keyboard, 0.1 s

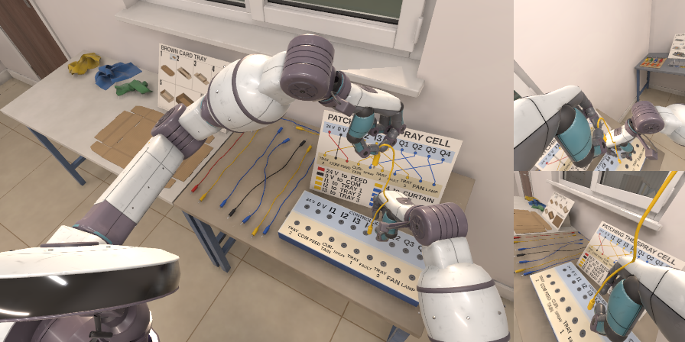R 210 886 473, -25 97 1, 5 1 100, 10, tips 24 37 133, 26 80 135, 9 54 93. L 173 569 475, 12 97 -23, -89 0 -46, 0, tips 25 -46 134, 28 -65 136, 9 -56 79. Base. Camera 1084, -11 78 62, 99 14 0

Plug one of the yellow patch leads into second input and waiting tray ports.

R> d4 j1
